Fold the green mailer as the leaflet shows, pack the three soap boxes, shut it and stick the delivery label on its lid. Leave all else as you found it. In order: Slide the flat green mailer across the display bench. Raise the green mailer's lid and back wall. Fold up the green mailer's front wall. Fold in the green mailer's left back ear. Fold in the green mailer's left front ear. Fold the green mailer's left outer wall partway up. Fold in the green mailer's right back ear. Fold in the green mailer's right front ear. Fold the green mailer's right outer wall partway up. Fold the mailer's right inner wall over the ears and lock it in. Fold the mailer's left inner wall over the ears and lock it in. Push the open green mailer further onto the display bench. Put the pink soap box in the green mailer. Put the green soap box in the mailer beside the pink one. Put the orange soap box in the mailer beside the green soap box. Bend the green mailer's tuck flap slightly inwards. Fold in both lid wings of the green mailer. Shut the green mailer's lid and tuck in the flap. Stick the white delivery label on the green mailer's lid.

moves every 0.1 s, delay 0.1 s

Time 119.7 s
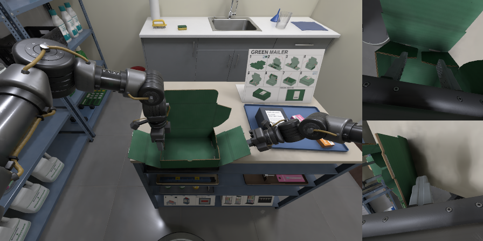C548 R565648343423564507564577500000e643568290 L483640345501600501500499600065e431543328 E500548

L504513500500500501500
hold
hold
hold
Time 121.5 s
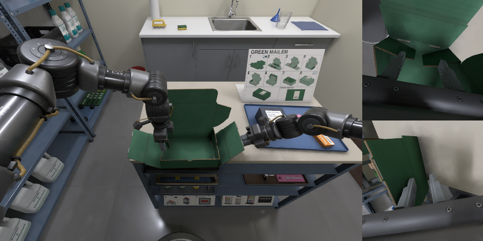C548 R559642343424564507564576502028e643566291 L485641345501600503500497600067e432543328 E500548

R495497501
hold
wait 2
R497501502500500501508
R494502502500501501520
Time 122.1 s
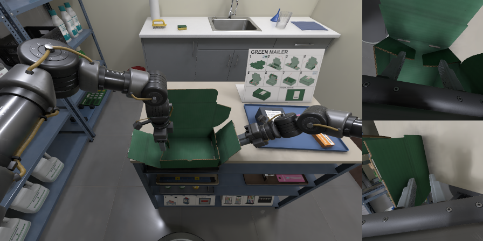C548 R558640343424564507565576502028e642565291 L485641345501600503500497600067e432543328 E500548

R491503502501501500500
R490503501501502500526
R491503501
R492503501501501500500e498500503
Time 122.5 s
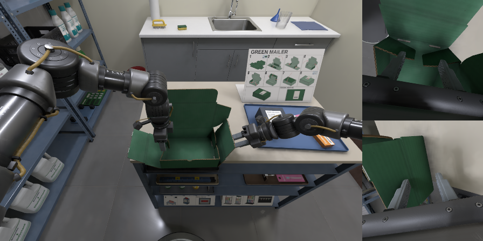C548 R555641343423564509564577501056e642567292 L485641345501600503500497600067e432543328 E500548

hold
hold
hold
R500498502500501500503
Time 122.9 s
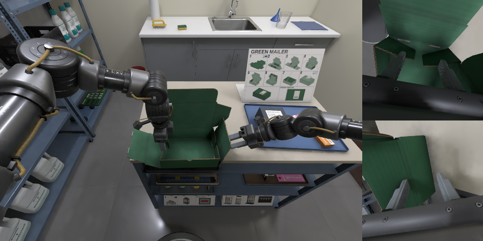C548 R553641343423564510564577502056e641566292 L485640345501600503500497600067e432543328 E500548

R499496502500501500508
R498492502
R495491502501501500505
R491490503
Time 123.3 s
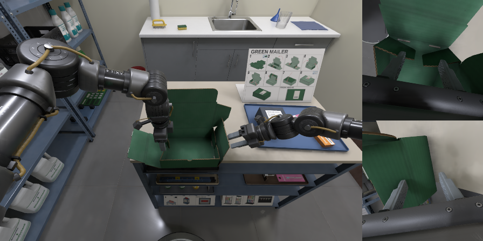C548 R553639344424563511564577502069e642565292 L485640345501600503500497600067e432543328 E500548

R487492503502502499500
R484495503502502499500
R484498502502503499500
R486500502
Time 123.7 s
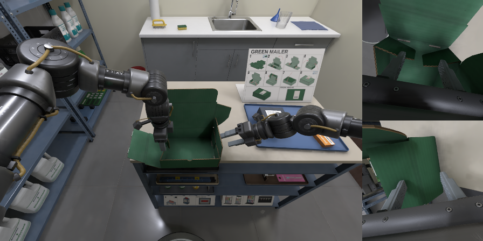C548 R549636344425564515565576502069e641565293 L485640345501600503500497600067e432543328 E500548

R490501502501501499500
R494501502
hold
hold
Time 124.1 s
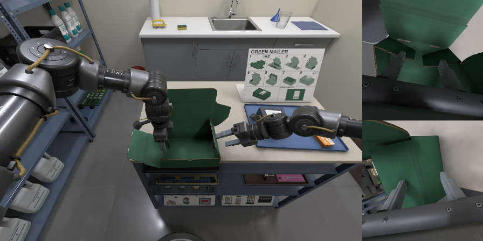C548 R546636344425564517566575502068e640566294 L485640345501600503500497600067e432543328 E500548

R496501502500501499500
R493502503501501498492
R490503504503502495500
R487504505504503492491
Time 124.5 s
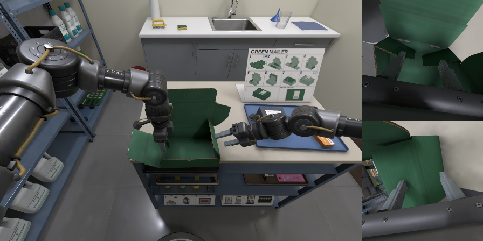C548 R544637345427566519568574503060e639566295 L485640345501600503499497600067e432543328 E500548

R484506505505505488500
R482507505505505486504
R483506505505505486500
R486505505505504487506
